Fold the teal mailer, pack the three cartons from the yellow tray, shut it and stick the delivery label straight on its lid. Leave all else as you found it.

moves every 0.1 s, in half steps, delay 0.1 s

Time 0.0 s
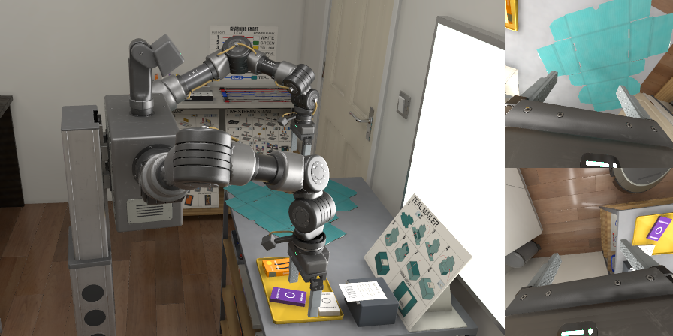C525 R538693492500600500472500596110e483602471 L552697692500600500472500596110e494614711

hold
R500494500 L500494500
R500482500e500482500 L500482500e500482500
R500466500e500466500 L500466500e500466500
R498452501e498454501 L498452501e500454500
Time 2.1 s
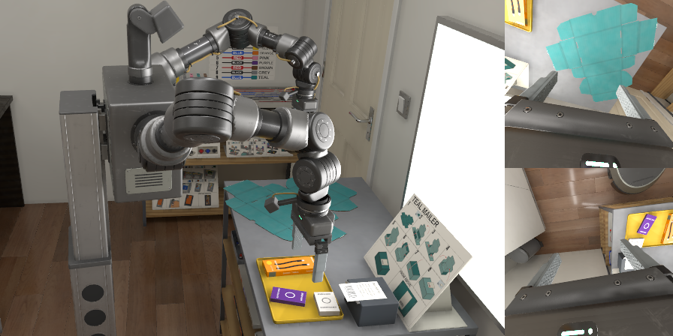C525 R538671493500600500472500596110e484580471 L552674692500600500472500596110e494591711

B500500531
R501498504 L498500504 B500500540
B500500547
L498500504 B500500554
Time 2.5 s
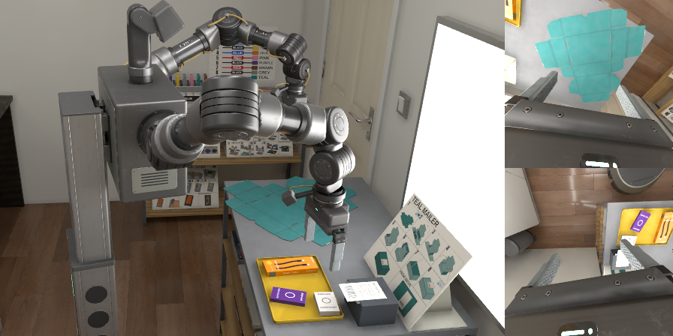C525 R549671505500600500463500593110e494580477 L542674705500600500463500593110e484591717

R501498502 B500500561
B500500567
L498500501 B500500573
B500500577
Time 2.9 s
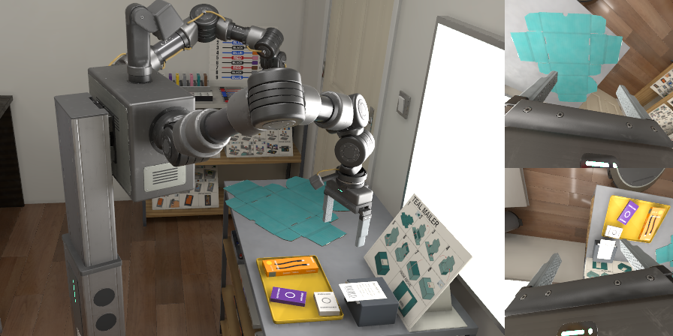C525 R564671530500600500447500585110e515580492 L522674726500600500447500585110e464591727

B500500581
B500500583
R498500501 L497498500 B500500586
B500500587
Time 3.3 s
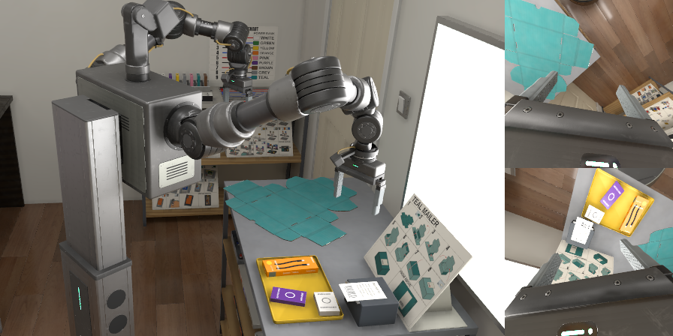C525 R577671566500600500428500570110e538580516 L490674746500600500428500570110e434591734

B500500586
B500500585
B500500582
R499498498 B500500580
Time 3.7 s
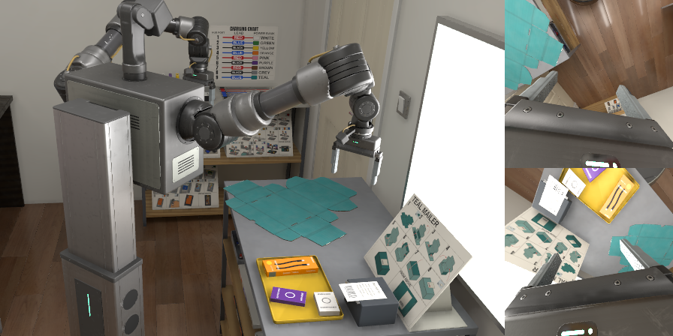C525 R581671607500600500413500550110e556580549 L452674759500600500413500550110e401591734

B500500575
B500500571
B500500565
B500500559
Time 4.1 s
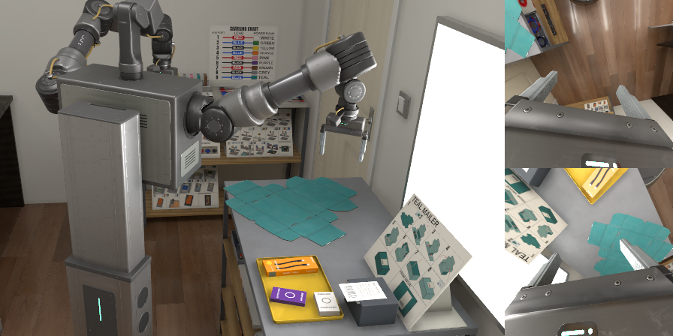C525 R577671641500600500405500530110e564579580 L418674763500600500405500530110e373591726

R500500497 L502500499 B500500552
B500500544
B500500535
L503498500 B500500526
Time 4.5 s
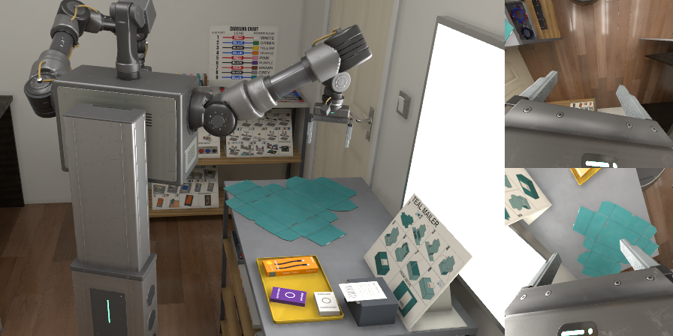C525 R570671663500600500401500516110e566580602 L395674761500600500401500516110e354591718

R503500498 B500500518
R502500496 L504500499 B500500509
B506500503
B519500499
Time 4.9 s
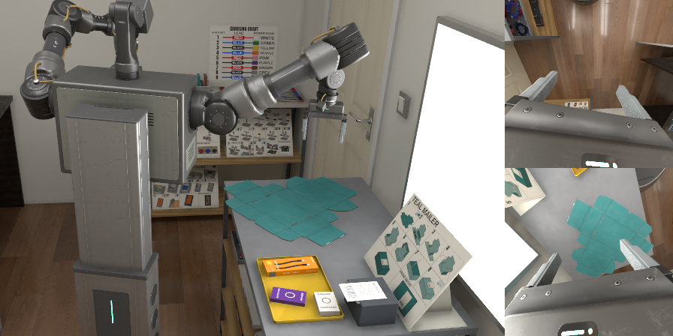C525 R567671669500600500401500512110e566580611 L388674760500600500401500512110e348591714

B532500498
B535500499
B526500499
hold
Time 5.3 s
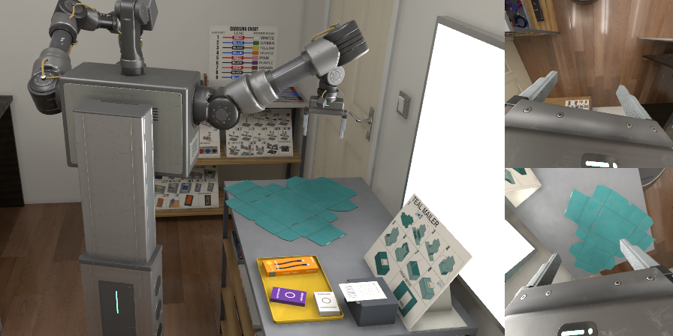C525 R569671682500600500401500512110e567580621 L391675773500600500401500512110e350591724

R498494484 B502500500
B500500500
B502500500
B503500500
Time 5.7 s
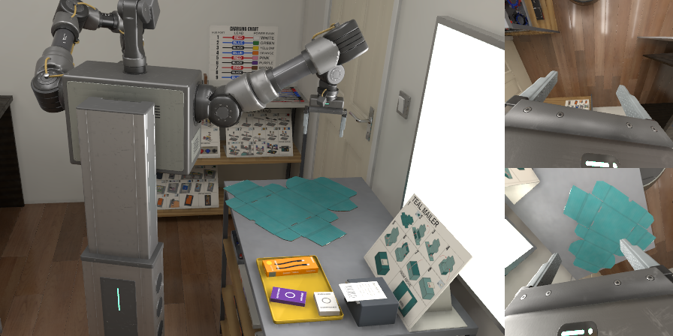C525 R569671681500600500401500512110e568580623 L391674773500600500401500512110e349591728

B505500500
B506500500
B507500500
B507500500
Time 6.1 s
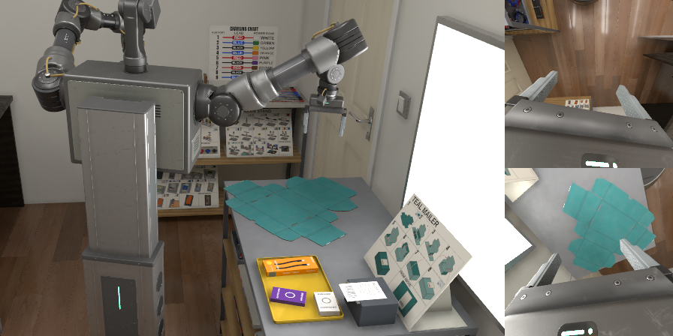C525 R569671686500600499401500512110e568580625 L391675777500600499401500512110e351592730

B507500500
B508500500
B509500500
B510500500
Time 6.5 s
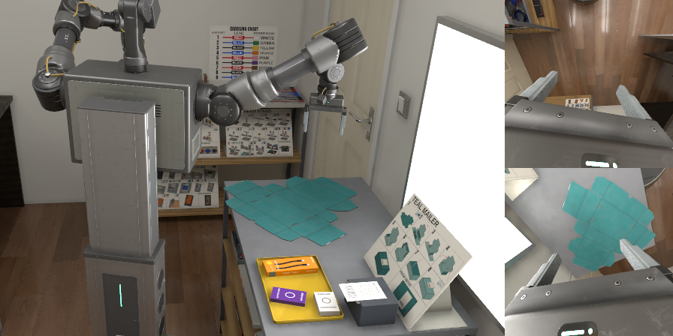C525 R569670687500600500401500512110e568580628 L391674778500600500401500512110e351591732

B510500499
B511500499
B511500500
L499498498 B511500500
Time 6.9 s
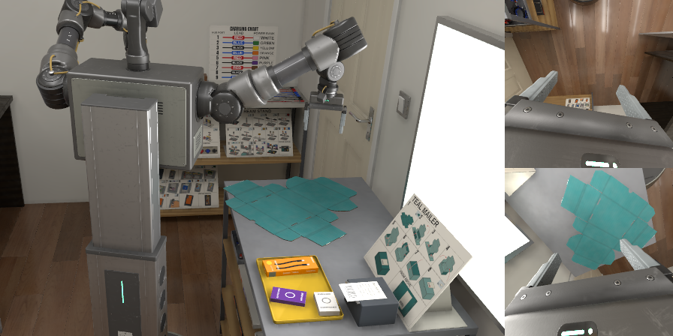C525 R570671692500600500401500512110e569580633 L392674783500600500401500512110e352591737

B511500500
B511500500
B511500500
B511500500
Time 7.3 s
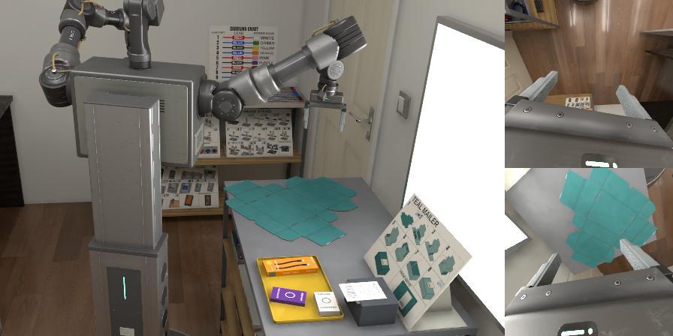C525 R571671697500600500401500512110e569580637 L393675788500600500401500512110e352591741

B511500499
B511500499
B511500500
B510500500
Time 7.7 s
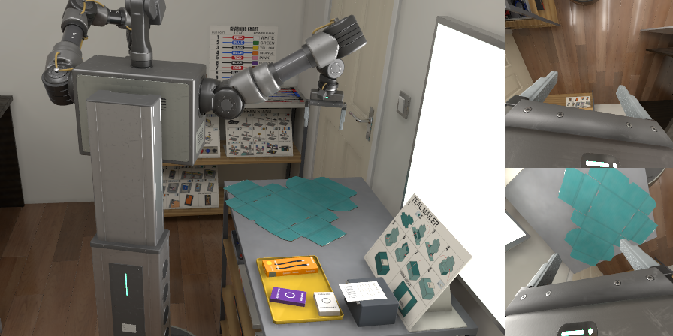C525 R571671700500600500401500512110e570580641 L393674792500600500401500512110e353591746

B509500500
B509500500
B508500500
B507500500
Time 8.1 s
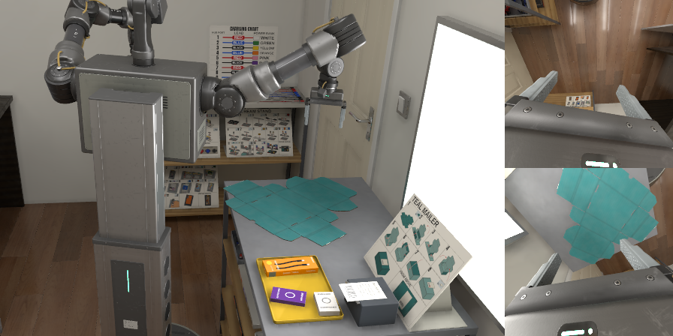C525 R572671704500600500401500512110e570580645 L394674796500600500401500512110e353591750

B506500500
B506500500
B505500500
B504500500
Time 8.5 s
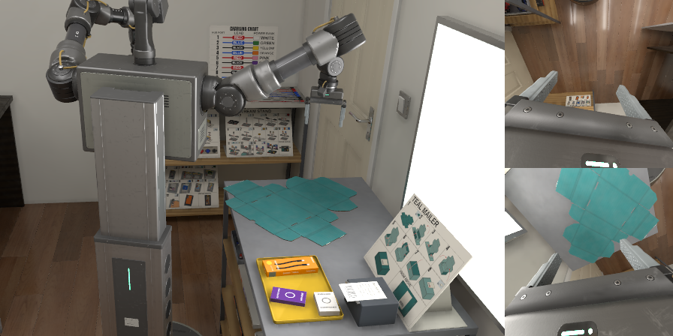C525 R572671707500600500401500512110e571580648 L394674799500600500401500512110e354591753

B503500500
hold
hold
hold
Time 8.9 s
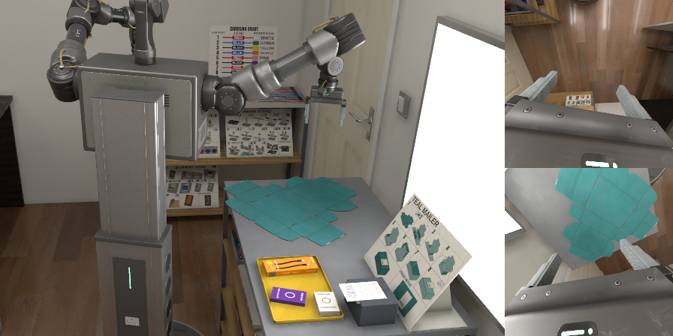C525 R572671708500600500401500512110e571580649 L394674800500600500401500512110e354591754

hold
hold
hold
hold
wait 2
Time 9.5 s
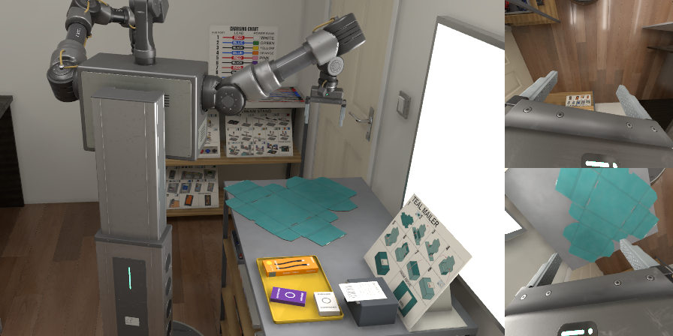C525 R572671708500600500401500512110e571580649 L394674800500600500401500512110e354591754

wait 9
B500500499
B500500494
B500500486
B500500475
R503500498 B500500466
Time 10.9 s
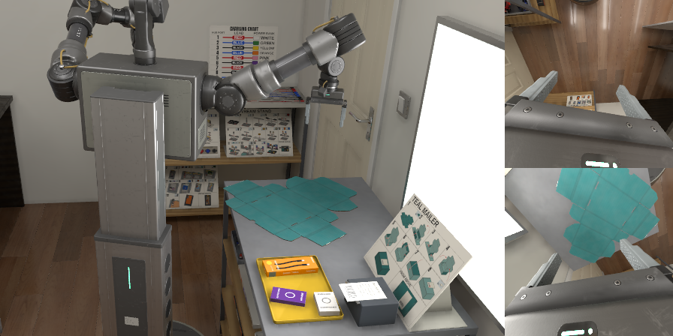C525 R573671706500600500401500514110e571580647 L397674800500600500401500514110e356591755

L504498499 B500500457
R502500496 B500500449
L503500498 B500500441
L502500499 B500500434
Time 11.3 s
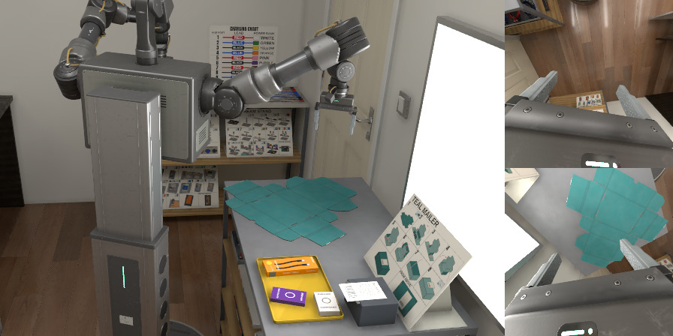C525 R580671688500600500403500525110e570580630 L416674802500600500403500525110e369591762

R500500497 B500500429
B500500424
B500500421
B500500418
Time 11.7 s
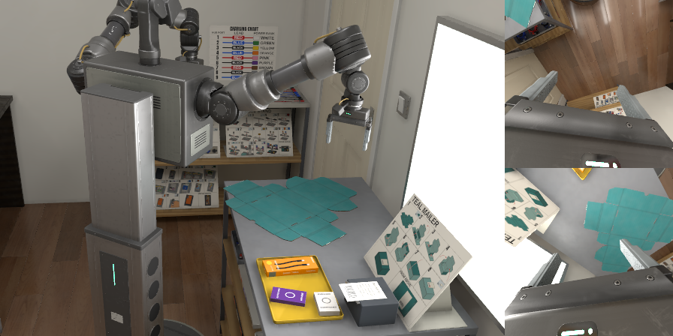C525 R586671655500600500410500544110e565580600 L448674801500600500410500544110e395591771

B500500415
B500500414
B500500414
B500500415
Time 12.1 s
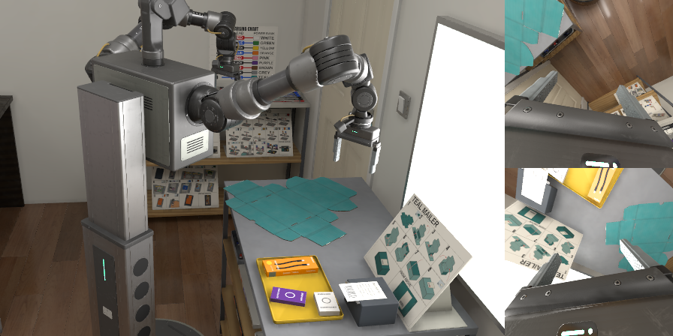C525 R584671616500600500424500565110e550580568 L486674790500600500424500565110e427591774

B500500419
L500500500 B500500422
B500500426
B500500432
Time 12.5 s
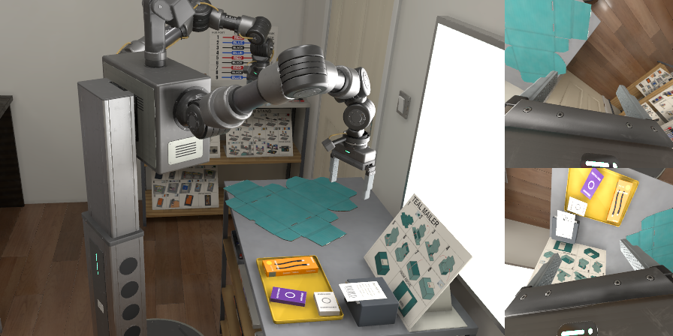C525 R573671578500600500441500581110e529580540 L519674771500600500441500581110e458592770

B500500438
L497500502 B500500444
B500500453
R500498503 B500500461
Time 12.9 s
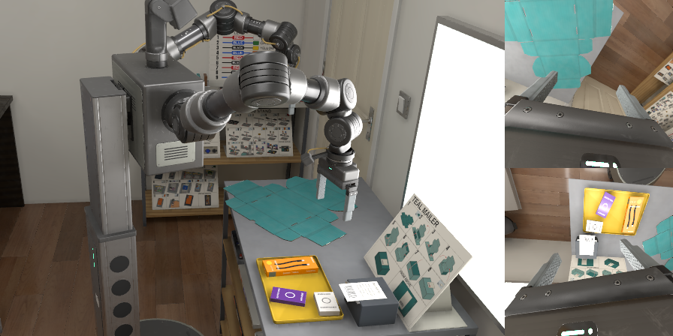C525 R559671552500600500457500590110e508580522 L541674752500600500457500590110e481592761

B500500470
L498500504 B500500479
R501500504 B500500489
L498500504
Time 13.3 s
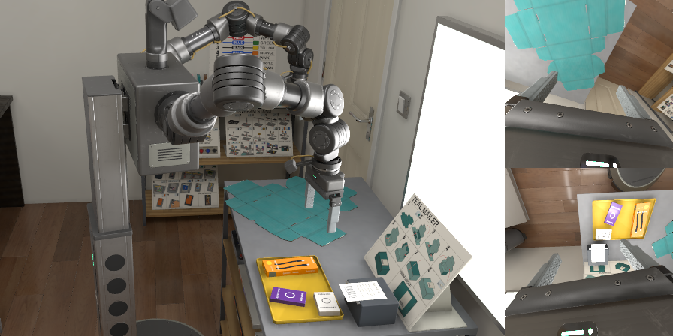C525 R550671540500600500466500594110e497580515 L551674740500600500466500594110e491592756

hold
hold
hold
hold
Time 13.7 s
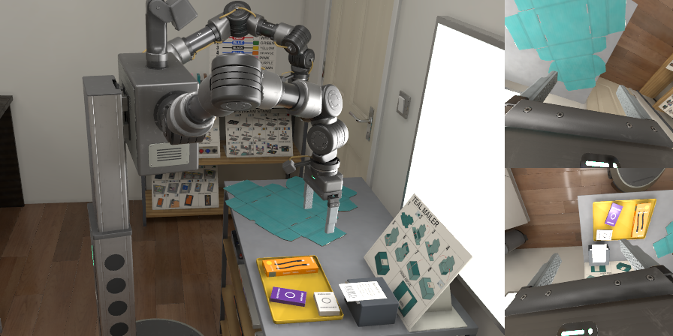C525 R549671540500600500466500594110e496580515 L551674740500600500466500594110e492591756

hold
R500502500
R499508498503500500500
R496516495506500501500
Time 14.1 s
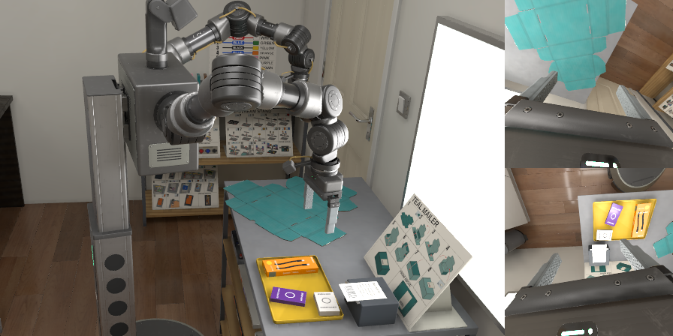C525 R549671540500600500466500594110e496580515 L551674740500600500466500594110e492591756

R494526492510498500500
R494536492512496499500
R492546493514496499500e491556464
R492558499516494501500e493570460
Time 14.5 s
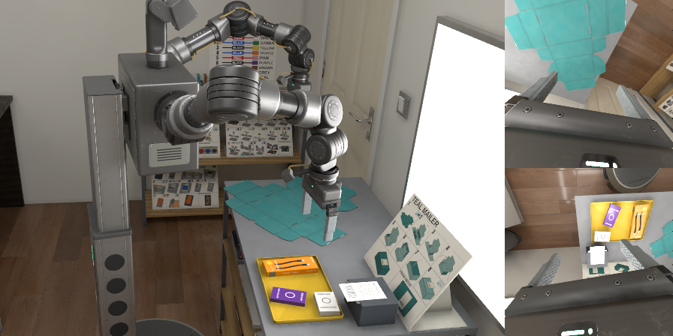C525 R548676539500600506465494593110e495585510 L551674740500600500466500594110e492591756

R490568507518492501500e496582461
R489580518521488502500e498590464
R491588532523486501500e505600469
R493594548526480501500e516612478
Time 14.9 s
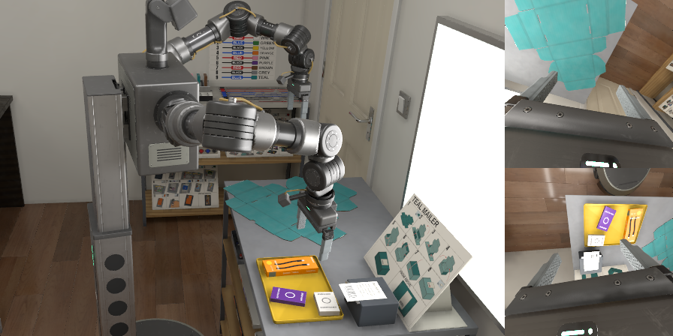C525 R546690540498598519460482590110e494601503 L551674740500600500466500594110e492591756

R494598566526476501500e525618487
R496600585524470499500e537620500
R496600605525464497500e545622514
R496592622525460497500e556616528
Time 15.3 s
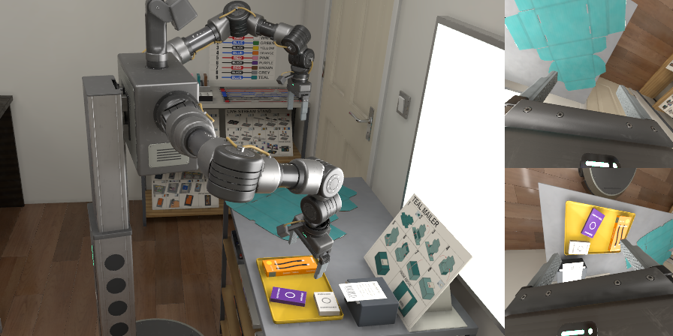C525 R545710552493593536446466577110e499625500 L551674740500600500466500594110e492591756

R495584638524454495500e573612548
R498572651521448492500e587600567
R492566658519442489500e591590582
R491552656516440485500e592572594
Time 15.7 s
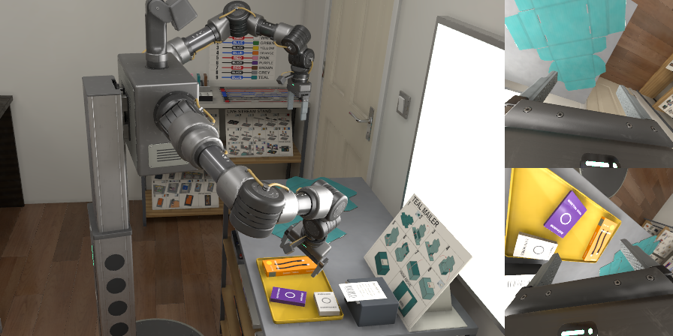C525 R544728580482586547424458549110e513648509 L551674740500600500466500594110e492591756

R490538652512438483500e596550606
R488528646507434480500e597530617
R490520632505432476500e592512624
R493514618503432473500e584494627
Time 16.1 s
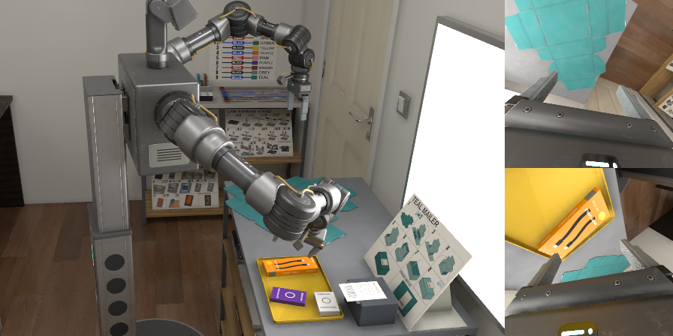C525 R543737611471585545406465506110e532660530 L551674740500600500466500594110e492591756

R497508600499434471500e576476626
R503502588495436469500e567464627
R509500573493438470500e555454621
R516496558490442470500e543450615
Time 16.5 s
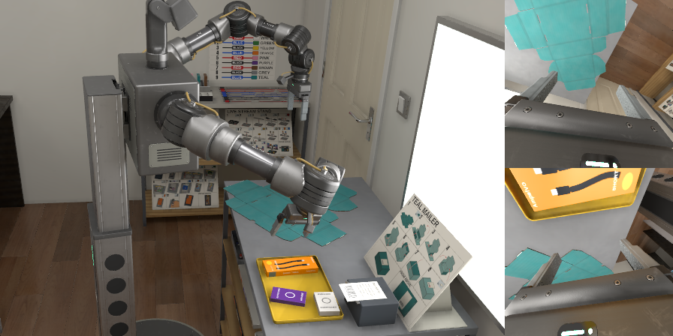C525 R542739633471591530409484461110e549656556 L551674740500600500466500594110e492592756

R521494545490446470500e533446605
R526490535489452471500e523446595
R530488527487458472500e515444588
R531486522489464476500e510448577
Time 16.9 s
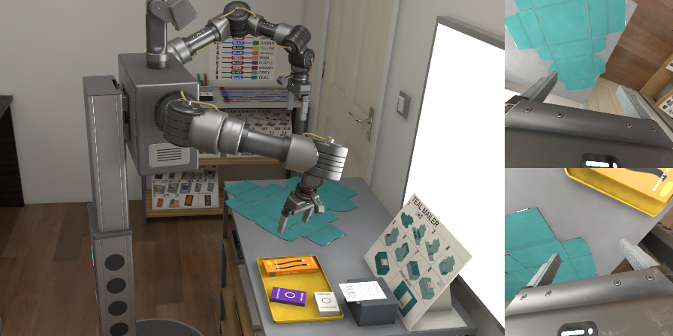C525 R547738643482597513429497429110e556645578 L551674740500600500466500594110e492592756

R529486516489468478500e505454564
R526488511490474483500e501462552
R522488509492480486500e500472540
R515492506496488491500e499478526
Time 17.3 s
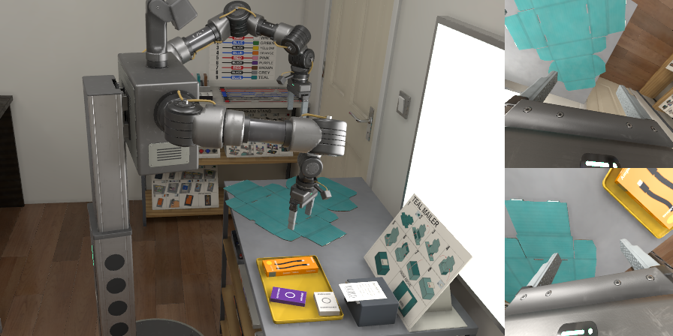C525 R553735647495600502448500415110e557636592 L551674740500600500466500594110e492591756

R508496501498494494500e501492514
hold
hold
hold
